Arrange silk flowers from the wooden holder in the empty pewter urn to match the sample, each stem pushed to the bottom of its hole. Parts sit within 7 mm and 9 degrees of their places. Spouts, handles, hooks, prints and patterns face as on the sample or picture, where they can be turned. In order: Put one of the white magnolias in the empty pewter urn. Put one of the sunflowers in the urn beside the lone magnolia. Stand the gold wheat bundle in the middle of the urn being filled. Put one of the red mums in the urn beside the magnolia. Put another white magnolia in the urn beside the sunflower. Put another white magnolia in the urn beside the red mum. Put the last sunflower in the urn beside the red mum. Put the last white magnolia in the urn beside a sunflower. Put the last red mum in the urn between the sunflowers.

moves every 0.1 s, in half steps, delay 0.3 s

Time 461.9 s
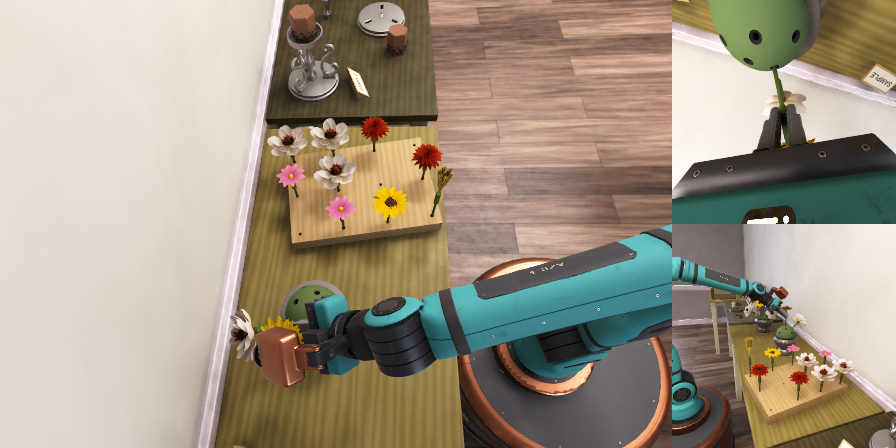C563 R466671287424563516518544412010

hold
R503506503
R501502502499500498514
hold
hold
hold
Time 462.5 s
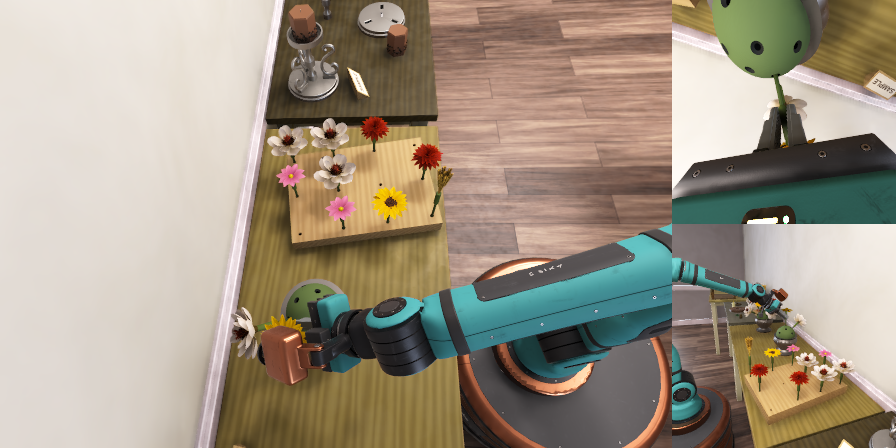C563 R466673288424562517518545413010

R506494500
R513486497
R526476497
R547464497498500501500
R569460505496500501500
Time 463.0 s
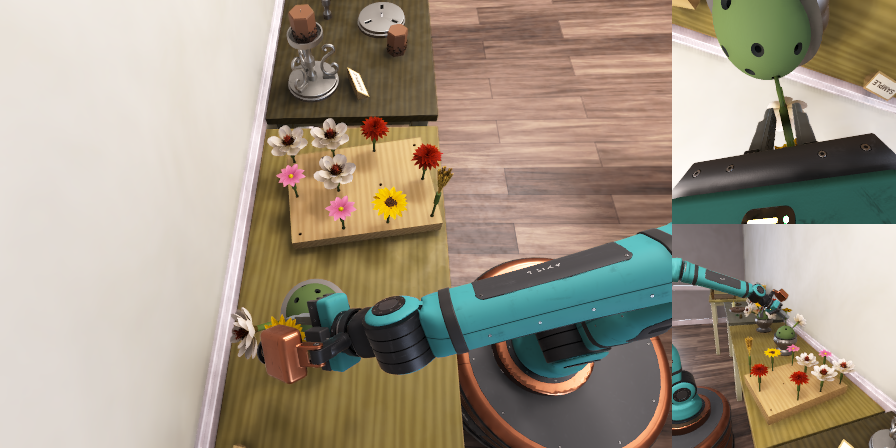C563 R466673288424563517518545412024

R592468525493498504500
R604482546490496506500
R608500566486496509500
R608510576484496509500
R601516577484496509500
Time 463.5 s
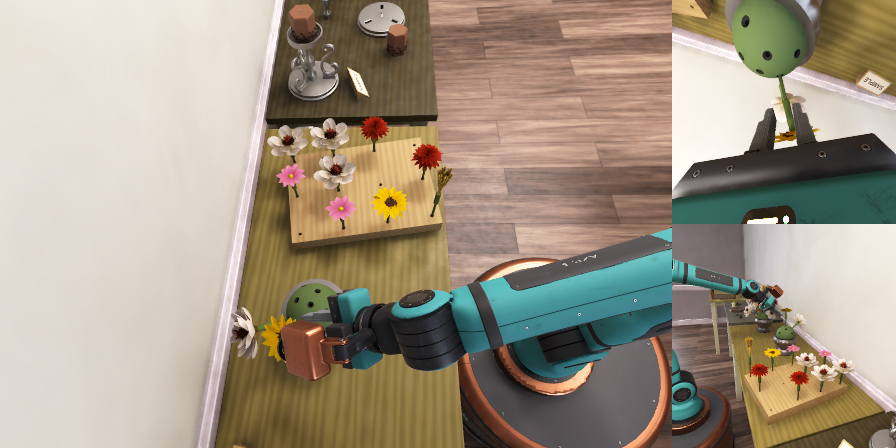C563 R477667289424563515518543412024

R596518576484496509500
R587518573485496507500
R582518570487496506500
R575518565488498507500
R569518560490498506500
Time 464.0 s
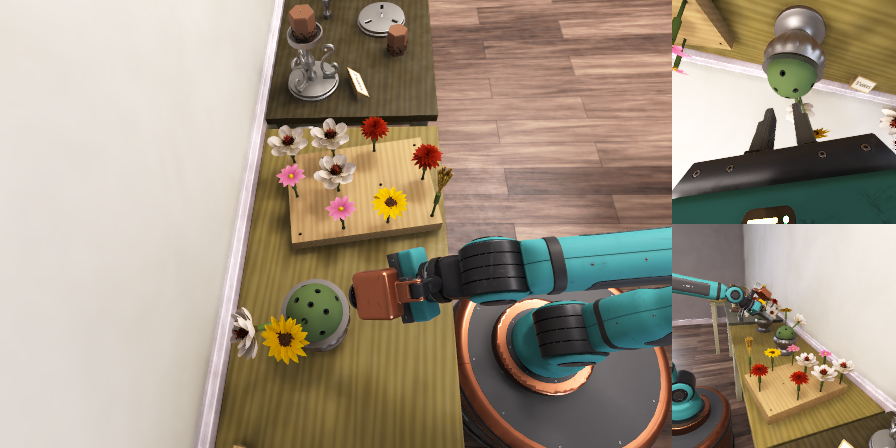C563 R499669304419559505519534408024

R565518558490498506500
R562516555490496506500
R558518553490496506500
R557516552490496506500
R555518553491498505500
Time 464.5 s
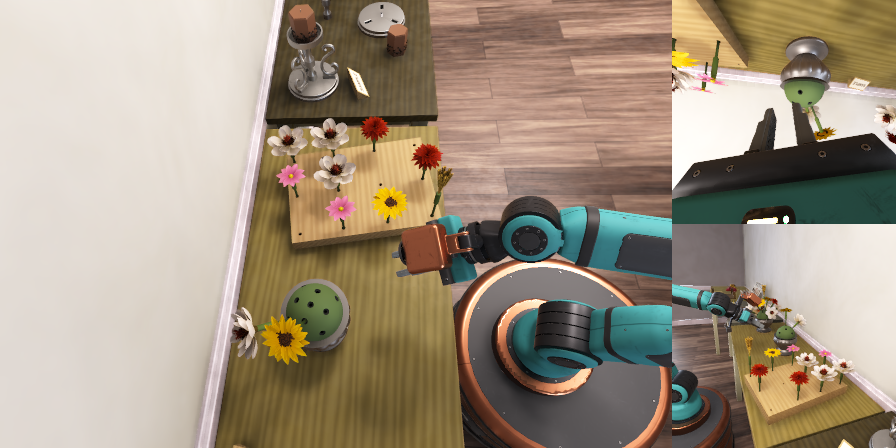C563 R517674319416554497519525405024

R555516553491498505500
R554516554490498503500
R554518554490496503500
R552518556488496505500
R553518557488496505500
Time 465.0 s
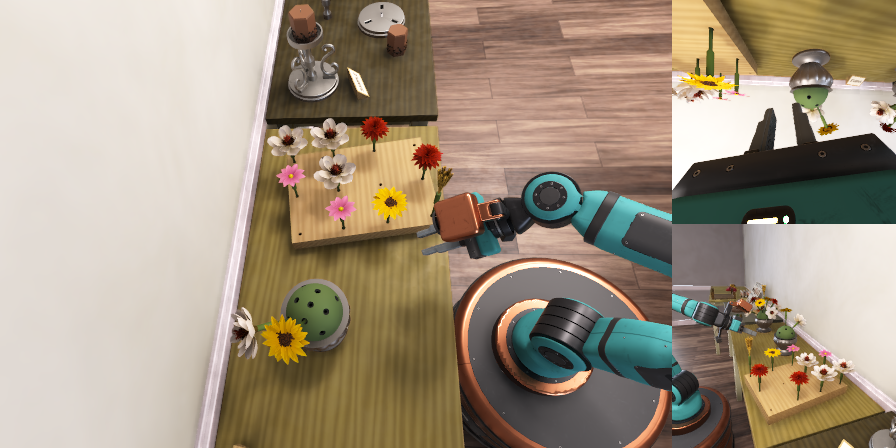C563 R530677330413549491520519404024

R553520560488496505500
R555524569487496506500
R553530581482494507500
R545534588481494508500
R524534587482492507500
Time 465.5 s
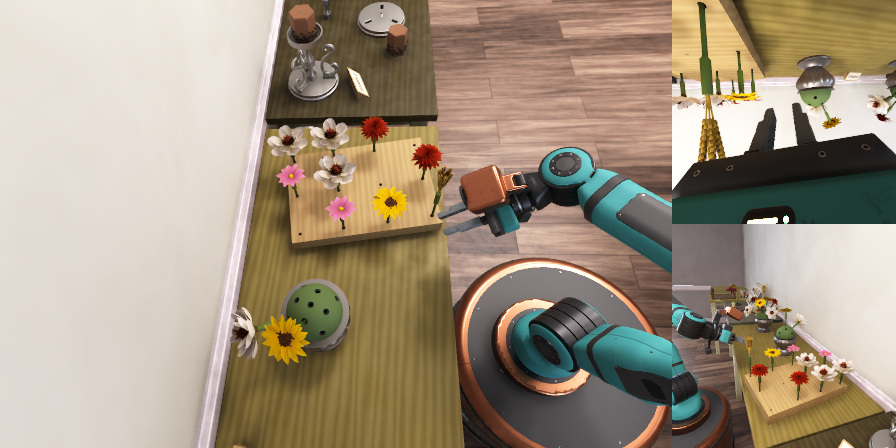C563 R541681342411544485522513403024

R505532574484492506500
R493524553488494505500
R491516533493496504500
R493506516
R496502508497498500500
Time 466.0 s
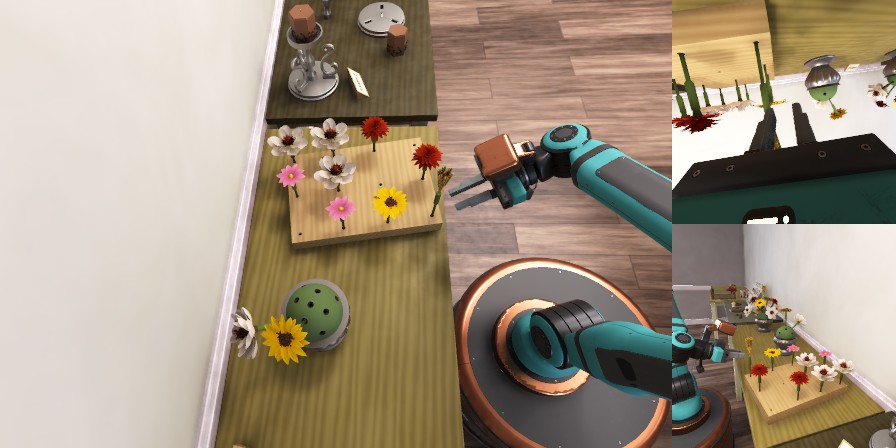C563 R548687358410536477525503403024

hold
hold
R500500500
hold
hold
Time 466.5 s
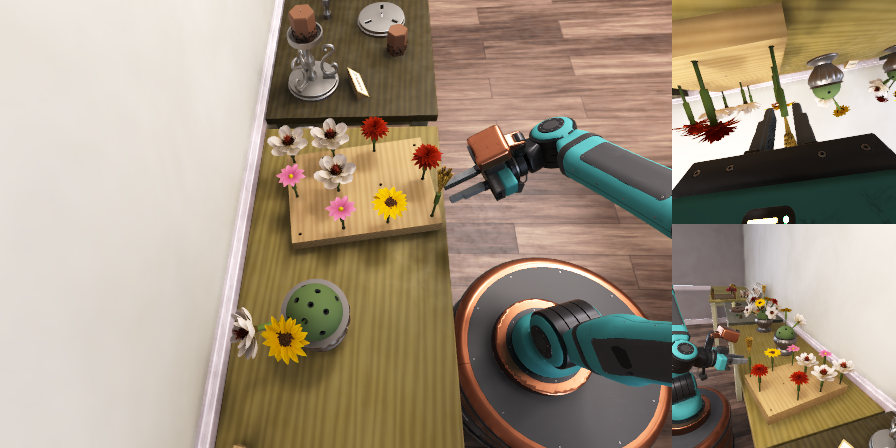C563 R546689363410534474528500404024

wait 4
R503498497
hold
hold
hold
R489504496
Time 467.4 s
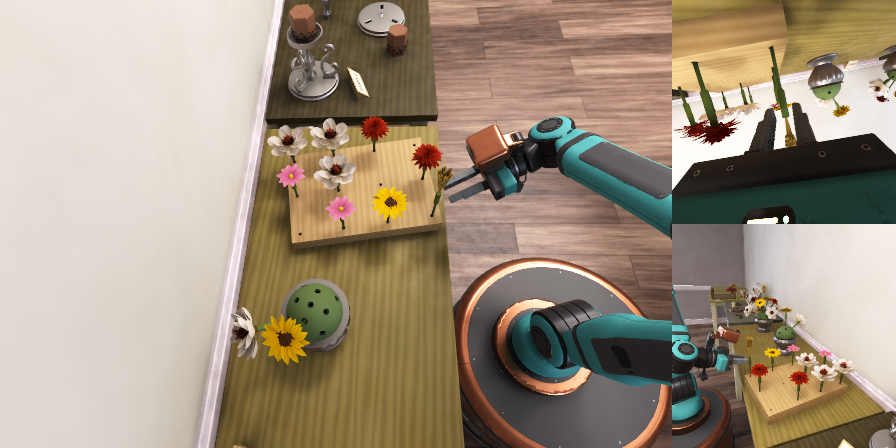C563 R546690363410534474528500404024

R478508492
R470512489
R470510489
R477508491
R486504496
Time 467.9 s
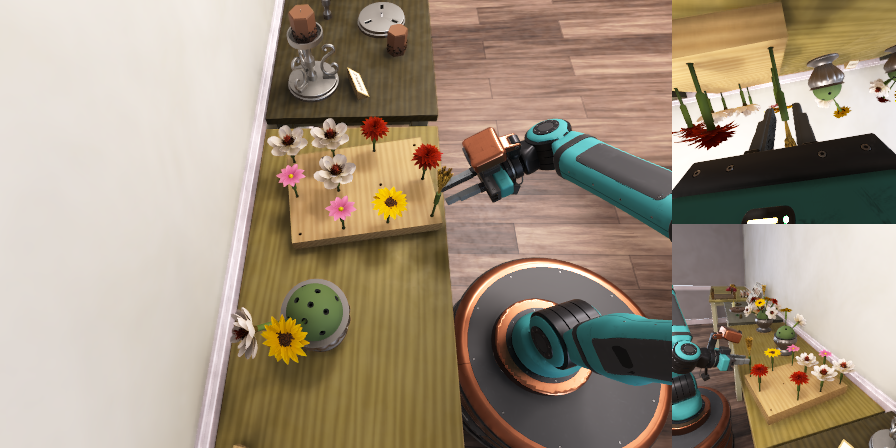C563 R544691362410534474528500404024

hold
hold
hold
R502498499501500502476
hold
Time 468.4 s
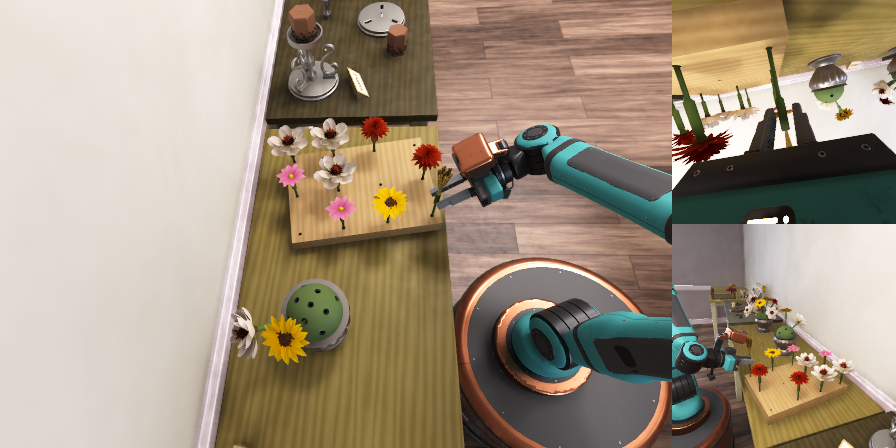C563 R539692361410534474528500404024

hold
R502498499500500500500
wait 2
R502484499
R502470499
R502450499
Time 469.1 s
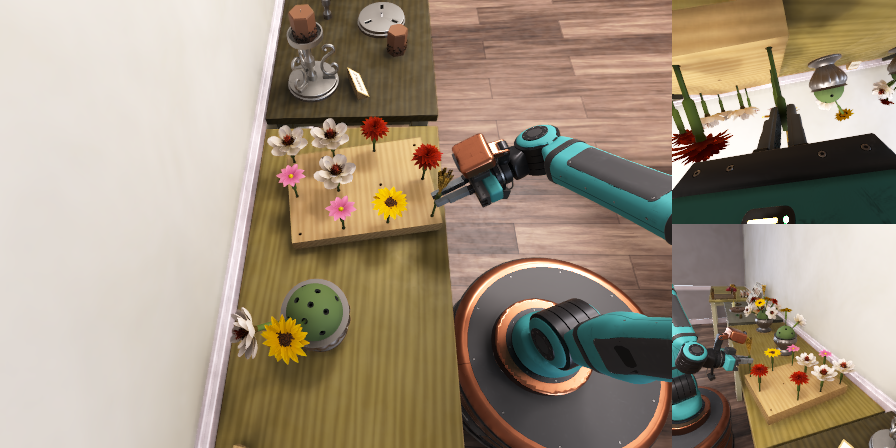C563 R539692361410534474528500404010

R502436499
R494424492
R483416483500496500500
R462418461500490500500
R441422442498484501500
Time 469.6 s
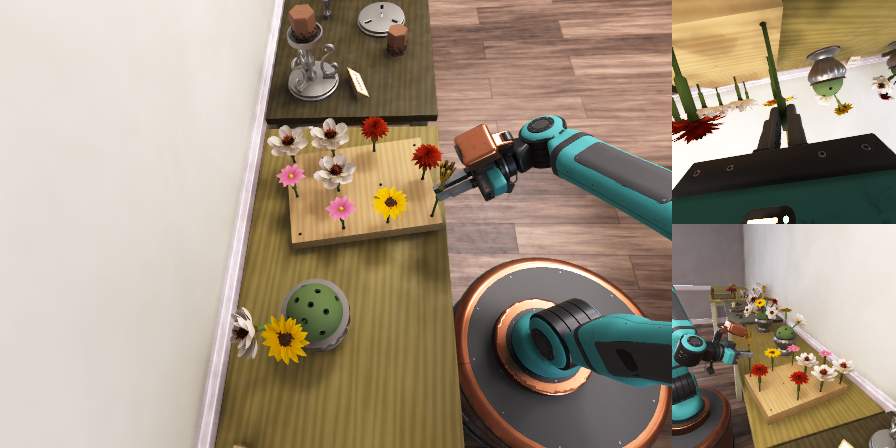C563 R539682361410534474528500404010

R424434425498482501500
R415442417500480503500
R410448411500478503500
R408454410500476503500
R406456410498476501500
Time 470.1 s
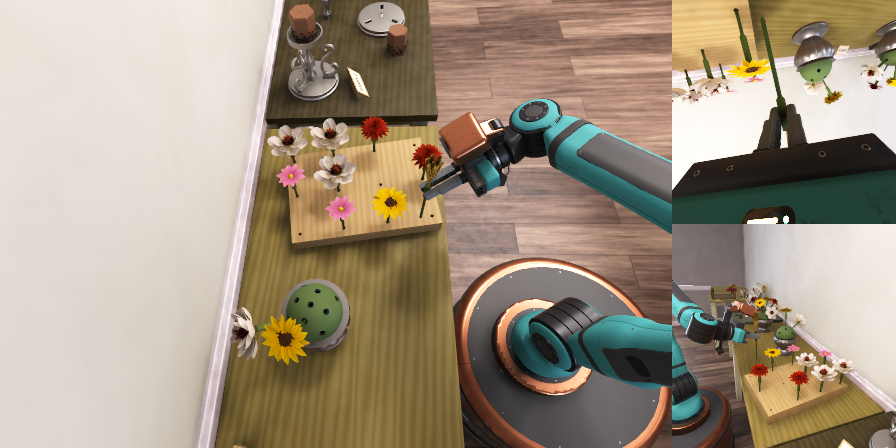C563 R526667349413535465537500407010

R406460410498476501500
R406460410498476501500
R404462411498476501500
R406464410498476501500
R403466409498478501500
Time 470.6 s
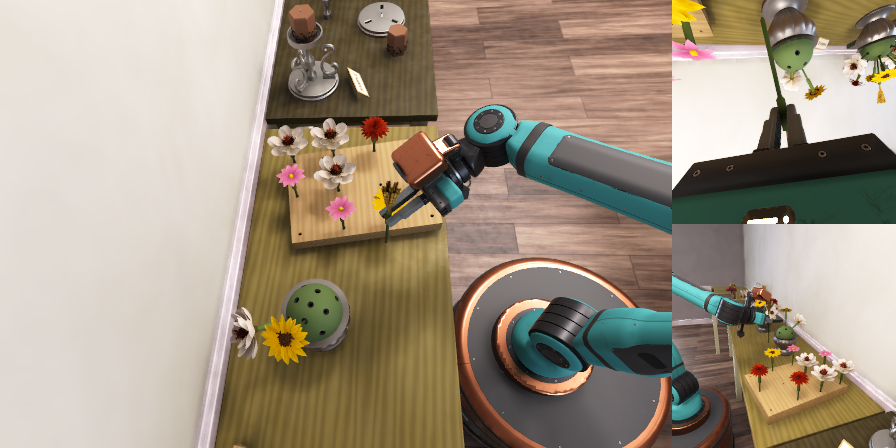C563 R507659331420535452551500414010

R406468410500478503500
R408470413500478503500
R419478422498480501500
R431484433498482501500
R448490450498488501500
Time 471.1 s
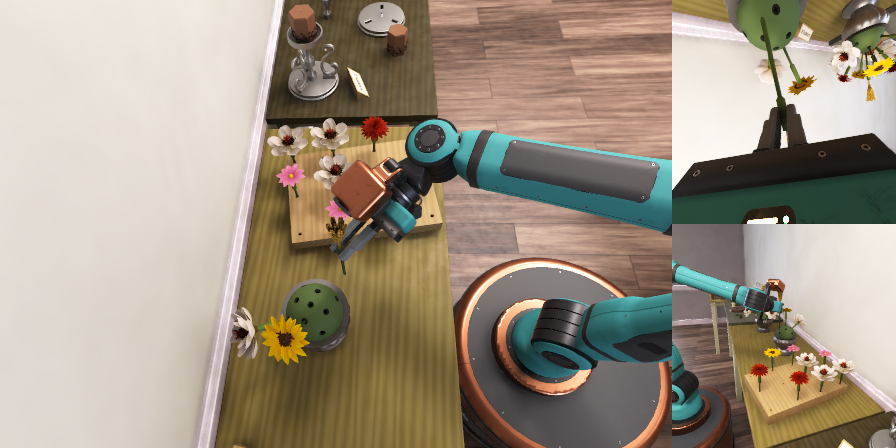C563 R484651310430535438566500425010

R466494466498492501500
R480496480500494500500
R491498489
R496498495
R500498497
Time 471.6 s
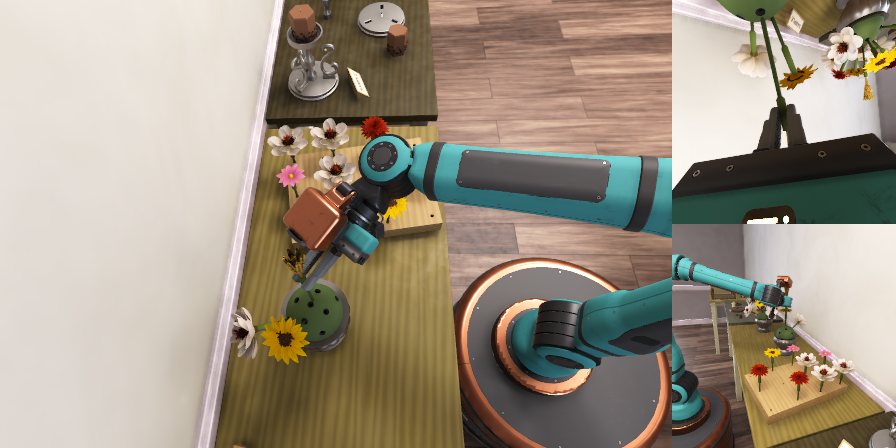C563 R473649300436534432573500431010

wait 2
R500504497
R499510498
R499518498
R502522499
R503526500
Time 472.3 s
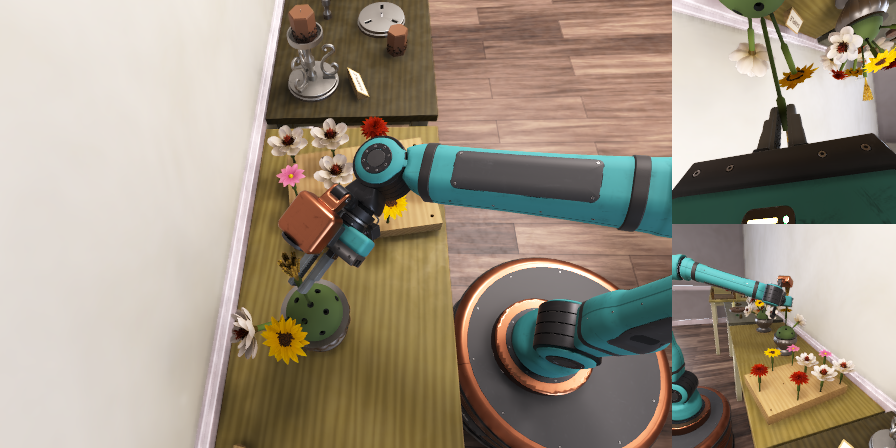C563 R472649299437535431574500432010

R503530500
R503532500
R502538499
R500538497
R500538497
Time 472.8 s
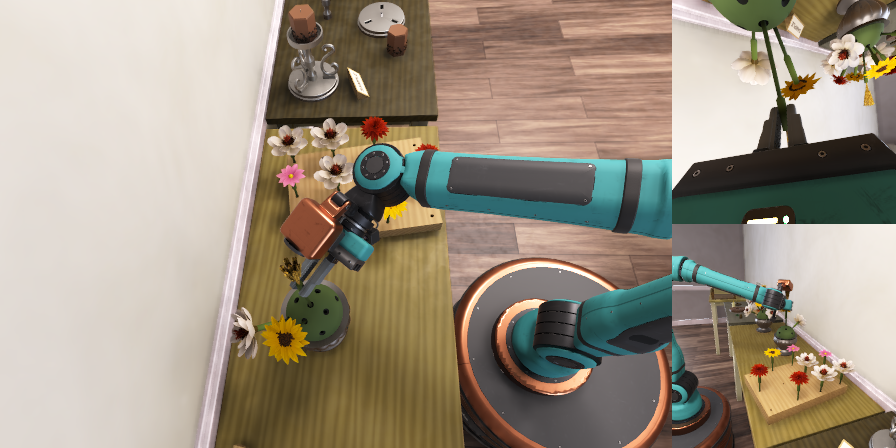C563 R472655299436534431574500432010

R502528499
R502518499
R499518498
hold
hold
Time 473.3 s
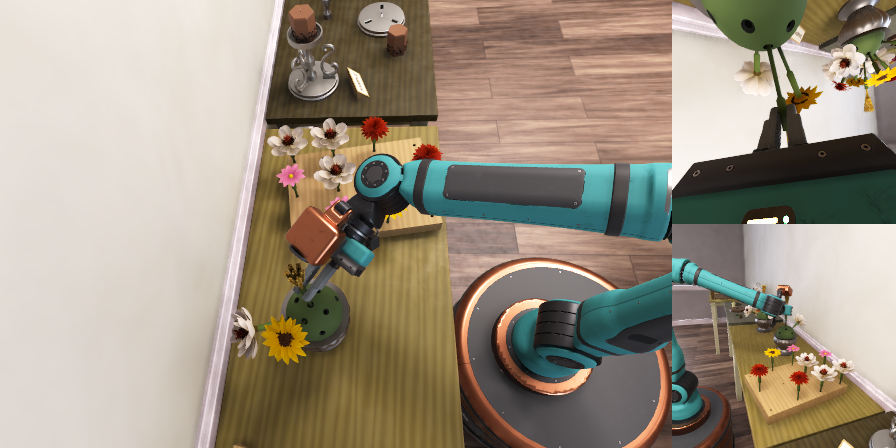C563 R472660299436533431574500432010

R500510497
R502504499505500496514
hold
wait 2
R504494502
R511490509
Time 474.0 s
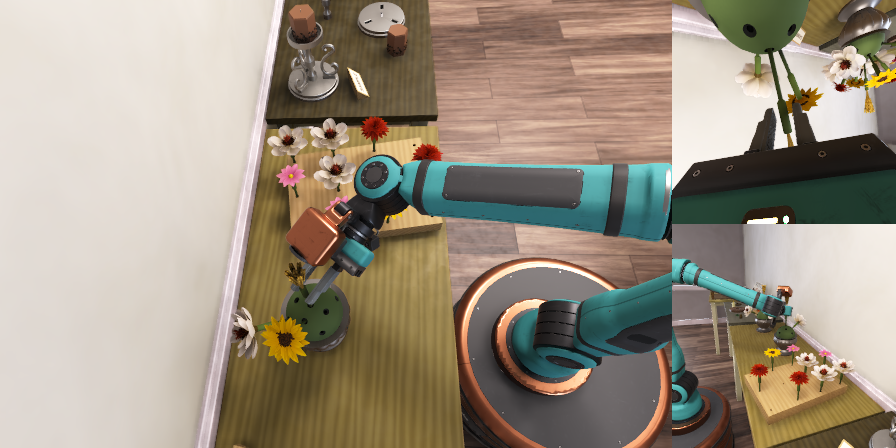C563 R472661299436534431574500432024

R521484522
R538480542500502500500
R551478564
R563486588500508500500
R566496606499510498500
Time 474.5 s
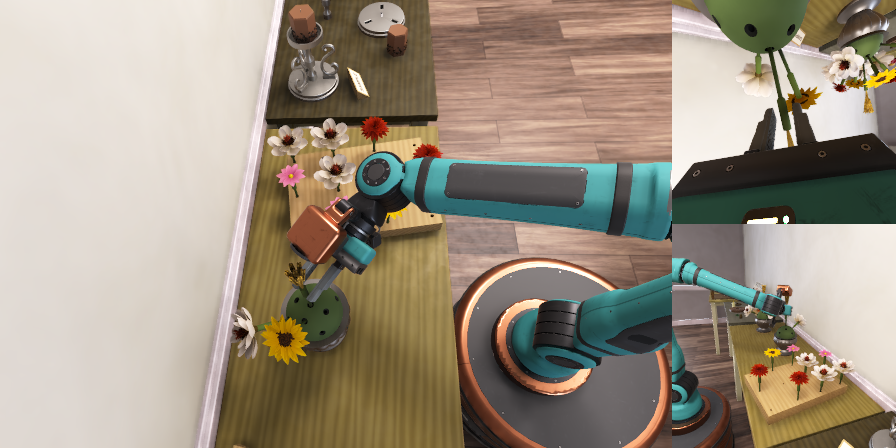C563 R473660301436535431574500432024

R567510616500514497500
R563518622500516497500
R562524620500518497500
R560526622500520497500
R560528622500520497500
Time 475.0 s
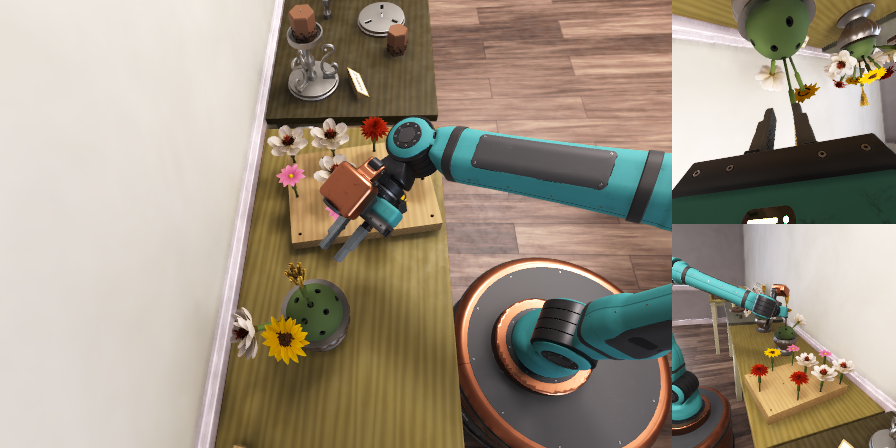C563 R486658320433535435570500428024

R559528623500520497500
R559530623502520499500
R557532624502520499500
R557534624500520497500
R556534625500520497500
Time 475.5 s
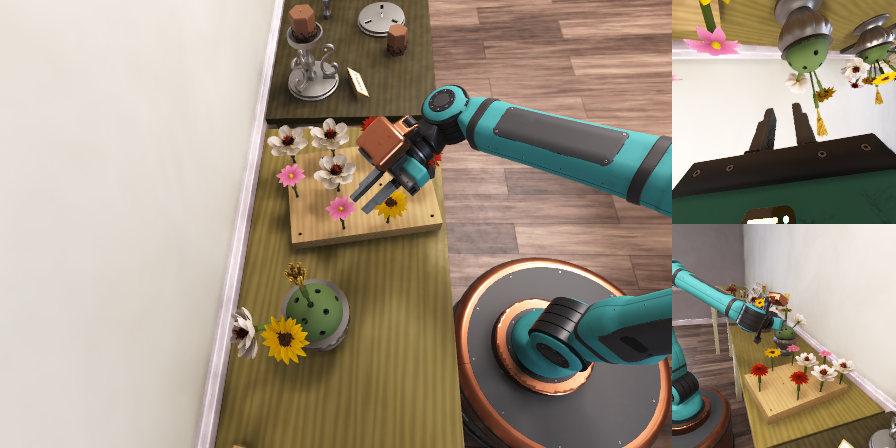C563 R499663346425536444559498419024

R556536623500520497500
R555538621502520499500
R555544621502520499500
R552548621502520499500
R548556619500522500500
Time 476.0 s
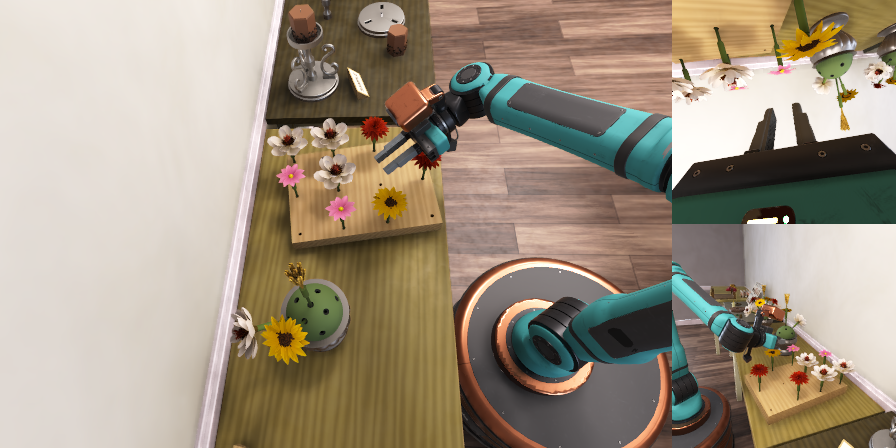C563 R513672375417537457545497411024

R543564613500522500500
R527572597501522502500
R506576581501520502500
R476566559503518503500
R455552543503514503500
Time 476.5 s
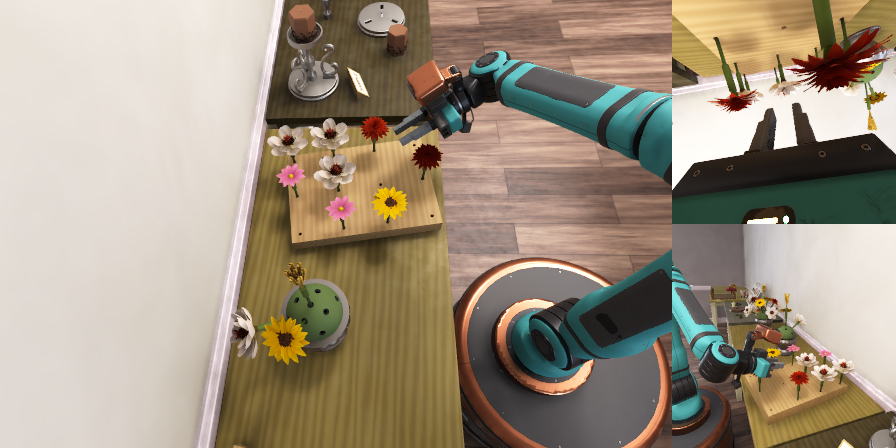C563 R522682399412537469533497406024

R452532524503510503500
R460518515503508503500
R475506505
R487500503
R494498500
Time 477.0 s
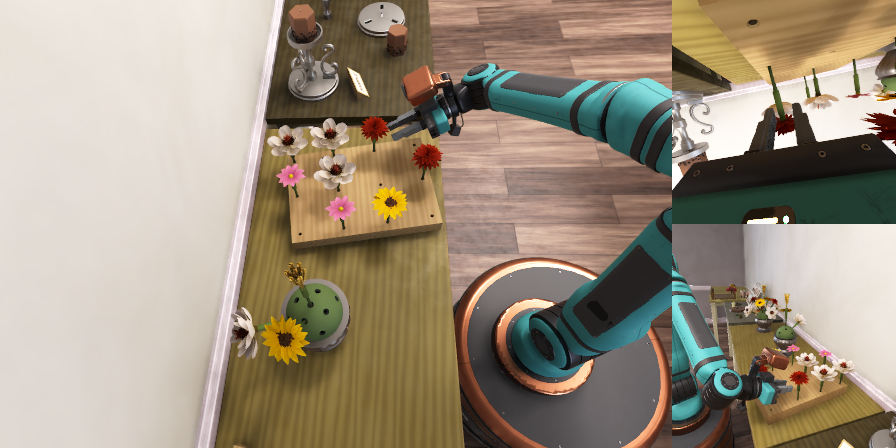C563 R517696412408535480521499402024

R497498500
hold
hold
hold
hold
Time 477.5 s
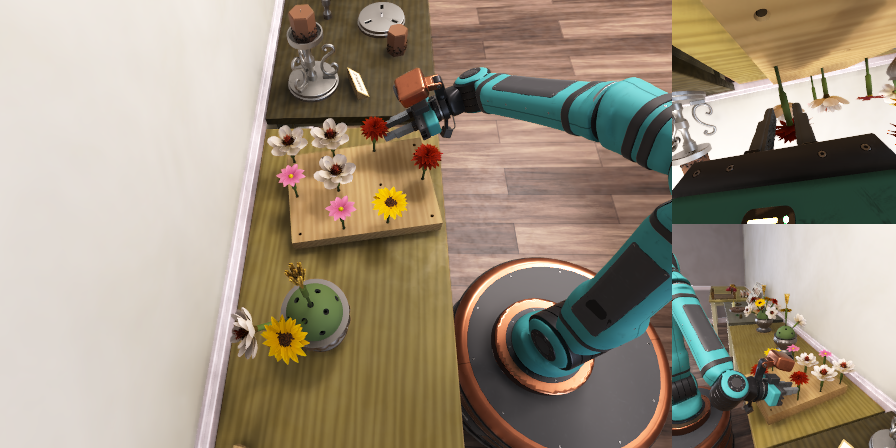C563 R514696413408534482519500402024

hold
R500496497
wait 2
R489500493
R477504491
R468508490
R467510491
R476506494
R485502494
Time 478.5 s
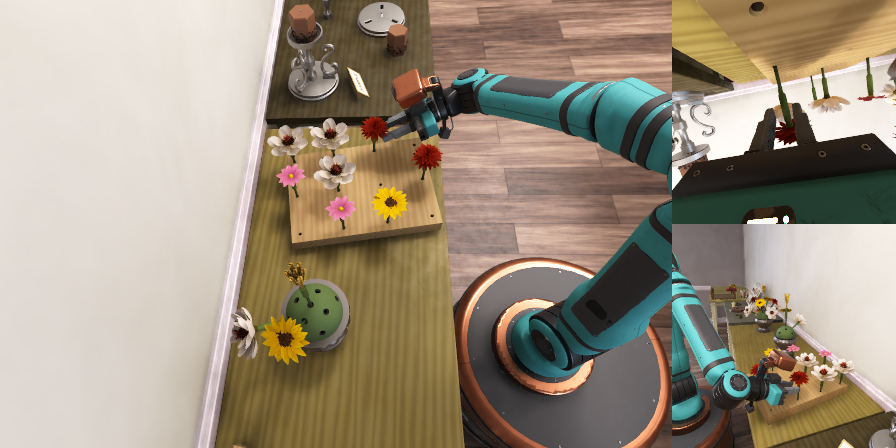C563 R511697412408534482519500402024

hold
hold
hold
R502498499500500500476
hold
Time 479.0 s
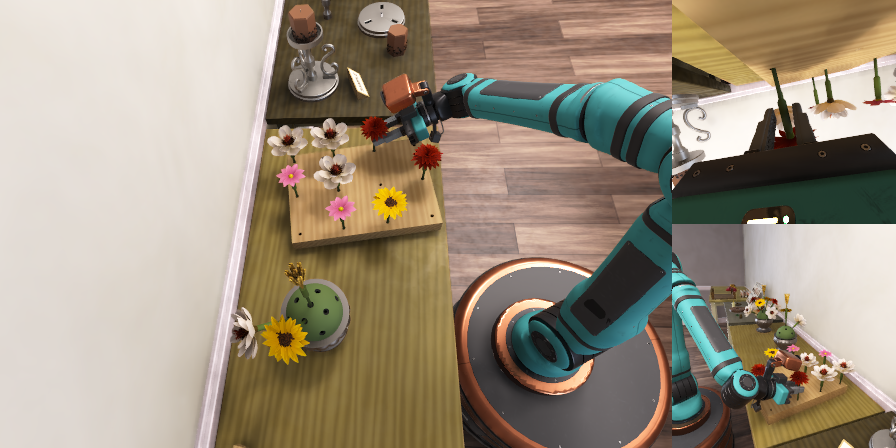C563 R507698412408534482519500402024

R500498497
hold
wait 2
R500484497
R500468497
R500448497
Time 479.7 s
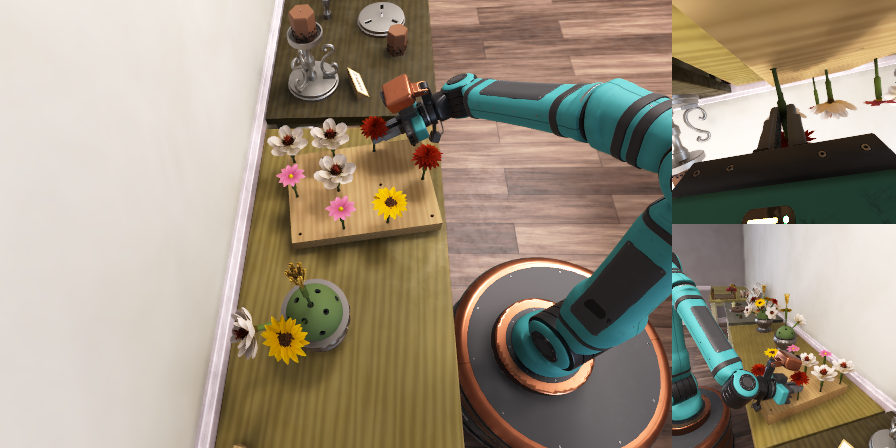C563 R507699412408534482519500402010

R502434496
R498422488499498498500
R494412474497496497500
R485412445494490492500
R477416417491484489500
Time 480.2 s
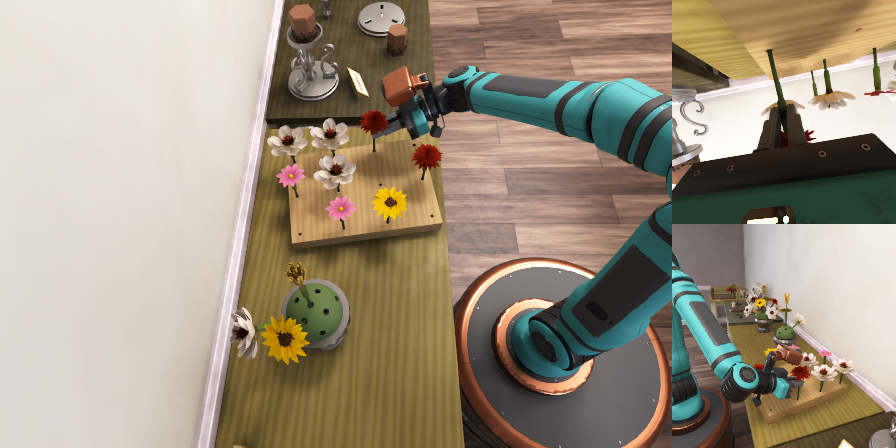C563 R507692412408535482519500402010

R468426394487480485500
R463434382484478484500
R458442376483476483500
R455448375484476484500
R448454376484476484500
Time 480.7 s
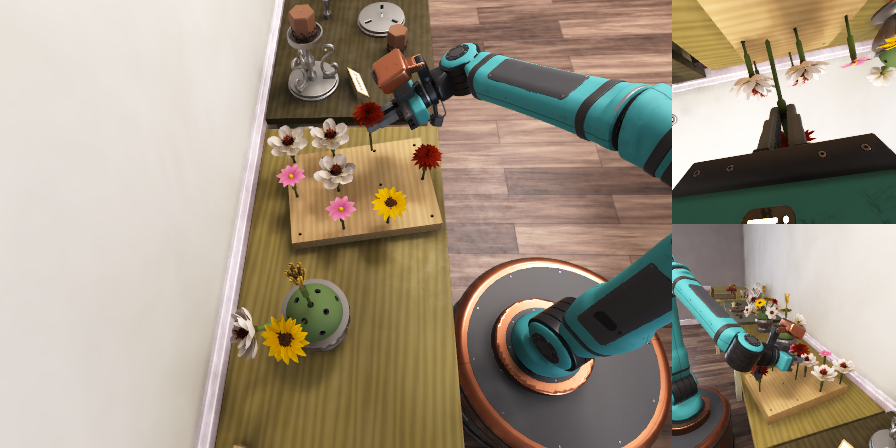C563 R503674399412539473527493404010

R443462376484476484500
R435470377486474486500
R431476378487476488500
R430484379485476489500
R428488380485476489500
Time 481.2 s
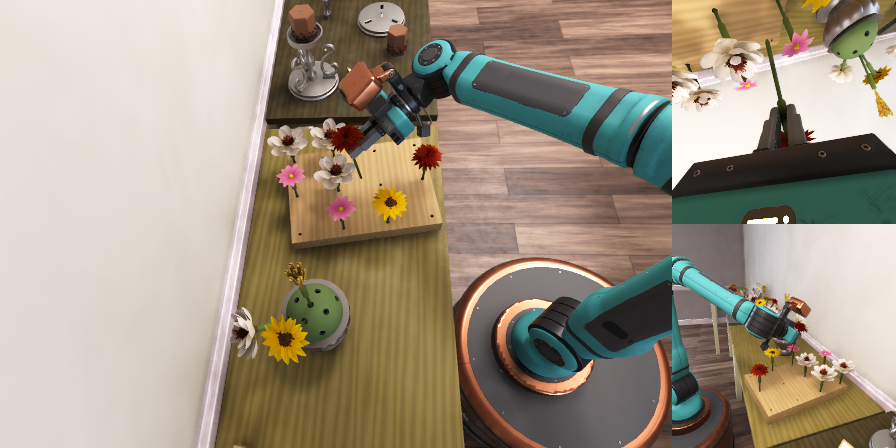C563 R492664373424546454541478411010

R428494380485476489500
R428494380487476490500
R430496379487478490500
R428498380487478490500
R429500382487478490500
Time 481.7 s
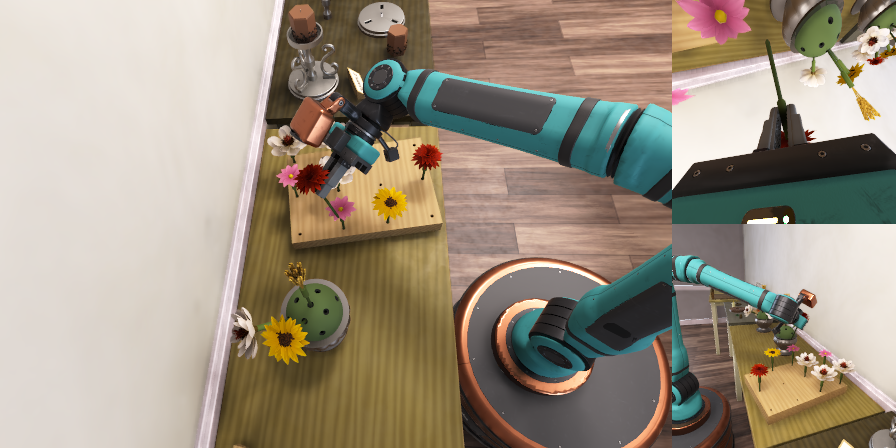C563 R477661347438547437553465423010

R432502385487478490500
R439502397488480492500
R451504411489484493500
R464502436492488494500
R477504457495492497500
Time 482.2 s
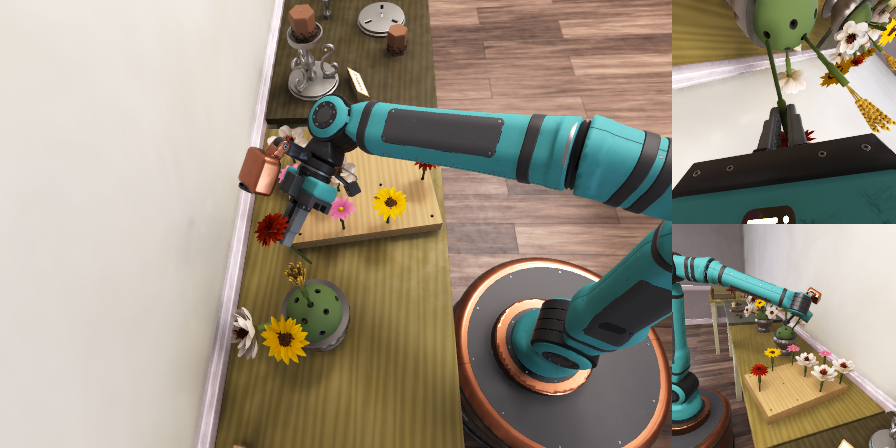C563 R460661320455545422562453437010

R488500476496496498500
R494500487
R499498493
R499498496
hold
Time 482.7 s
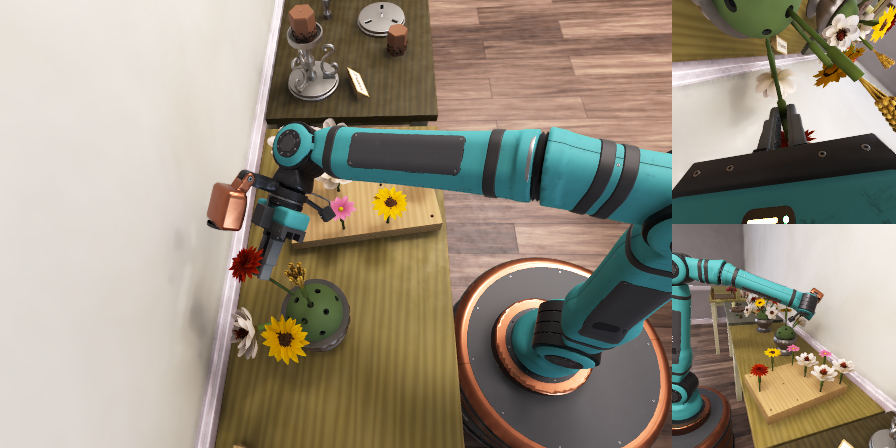C563 R453662308463542417565448444010

R502498499500498500500
hold
hold
hold
hold
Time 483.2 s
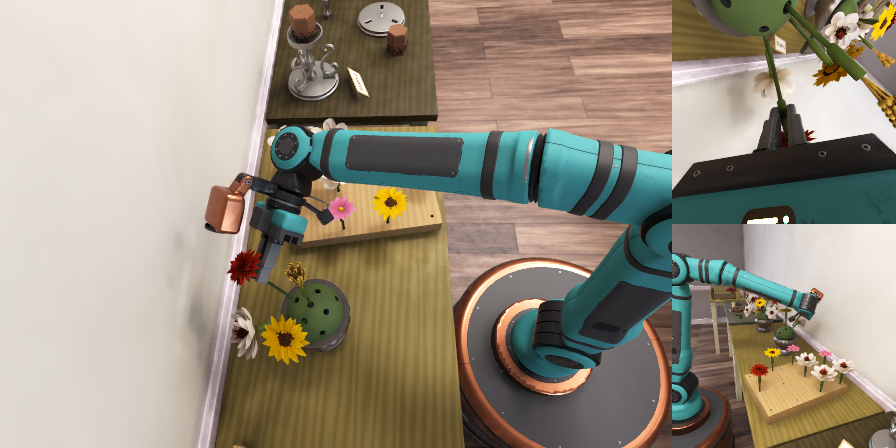C563 R452662307463542417565447445010

hold
hold
hold
R501498502
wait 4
R509500495502502506500
R515504493502502512500
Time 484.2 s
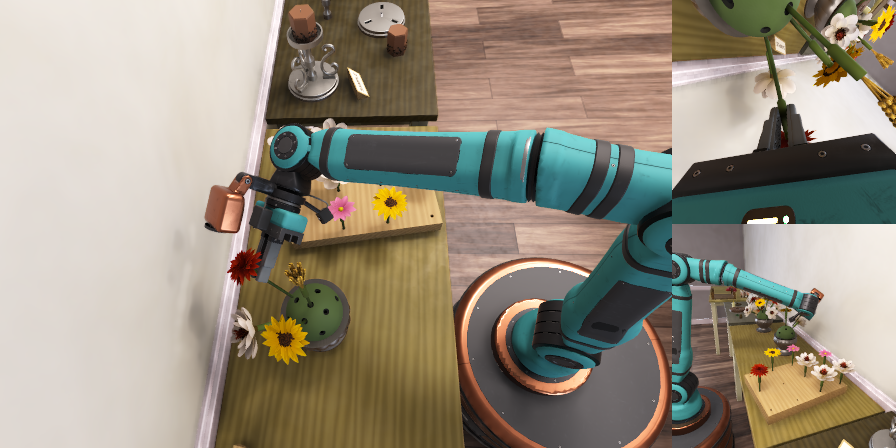C563 R452662308464542417565447445010

R519508492502502512500
R518514493
R515520493
R516524491
R518526493
R518530493499500498500
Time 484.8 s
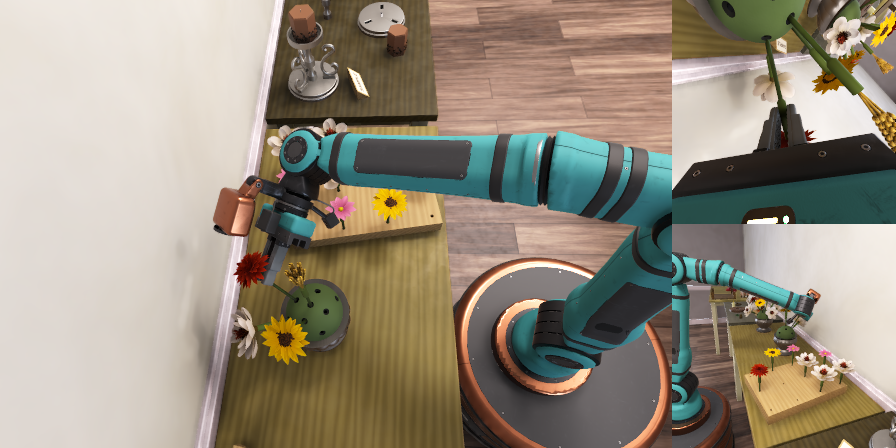C563 R455664307460541418567452444010

R516532491499500496500
R516532491
R512522493
R509514495
hold
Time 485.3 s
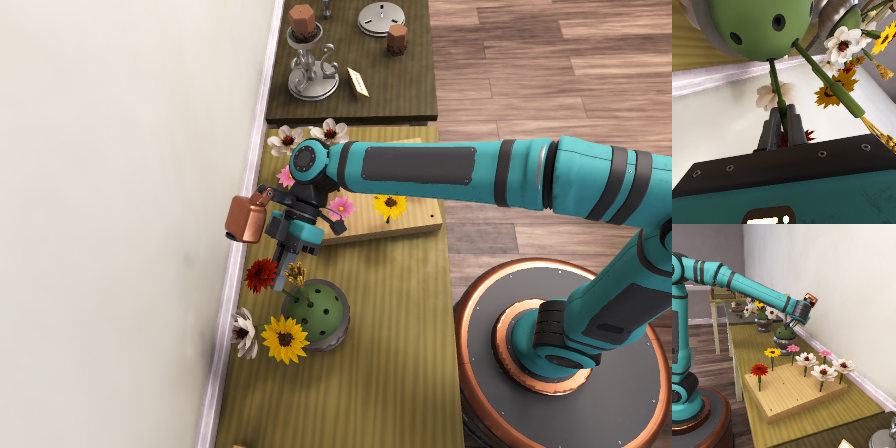C563 R458669306460540417567451444010

hold
hold
R503506497
R503502497503498500514
hold
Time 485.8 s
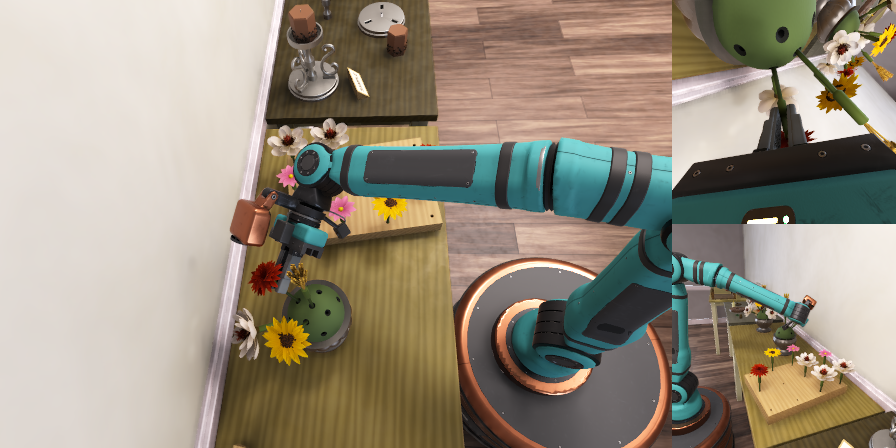C563 R459671305460539417566449444010

hold
hold
R503496500502500499500
R506490510
R512482524
R523476546
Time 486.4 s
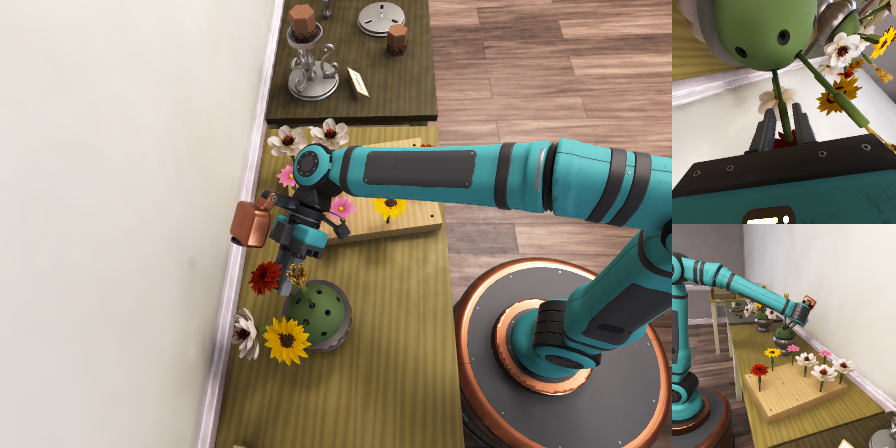C563 R459671305461540417566450445024

R536474564501500502500
R549480587504502505500
R561488600505504506500
R569498610506504508500
R570506611508504506500
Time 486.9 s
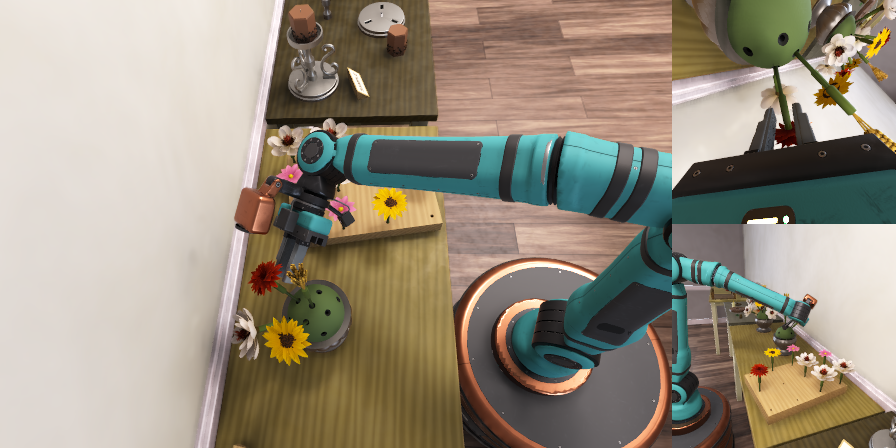C563 R462668312461541417566450444024

R571514610509504508500
R573518609509504508500
R573520609509504508500
R573522609509504508500
R570524608511506509500
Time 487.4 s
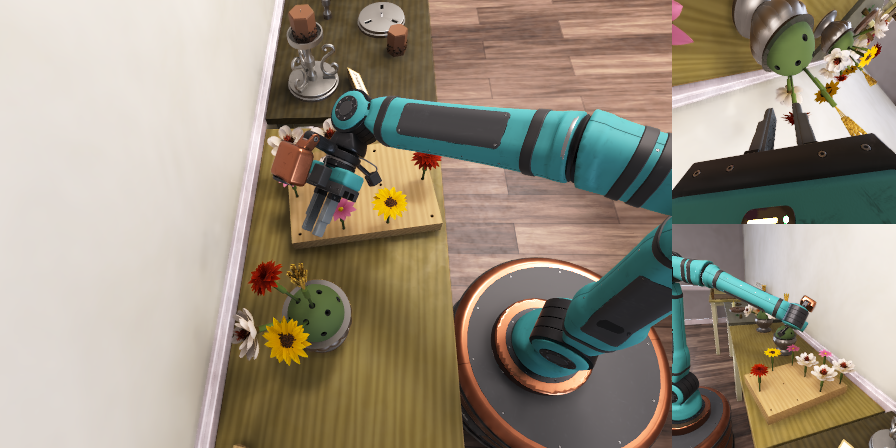C563 R476668335457542421567456440024

R570526608511506509500
R567530608509506511500
R563536609509506511500
R556546610509506511500
R547554609510508512500
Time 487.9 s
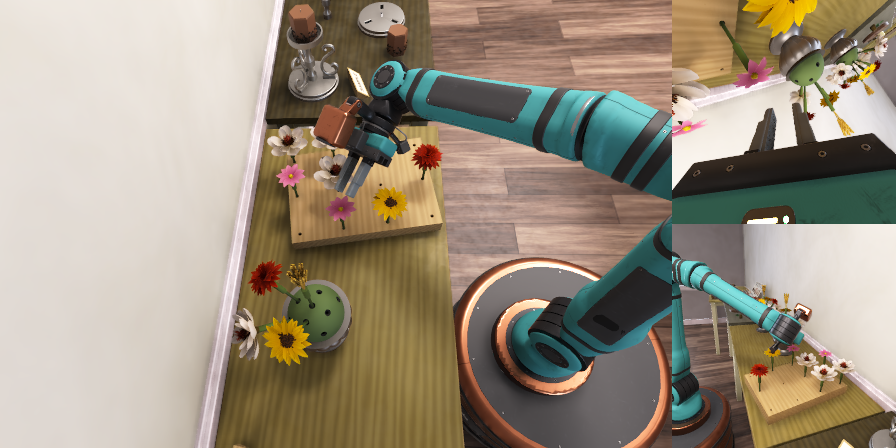C563 R493673361450544426567466434024

R531566605510508512500
R515576602510510515500
R496584598510510518500
R478584595510512521500
R458570587510512521500
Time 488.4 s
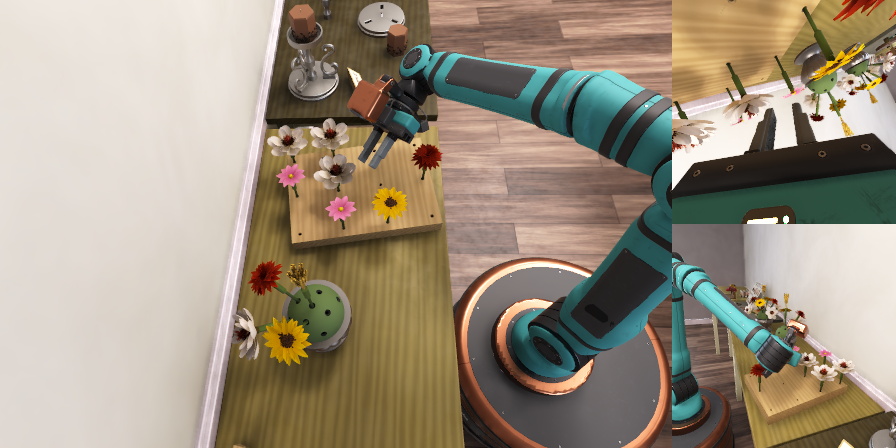C563 R503683382442544431566475429024

R442552580510512521500
R434526568510512521500
R435510557508510519500
R450496540507508515500
R465494524
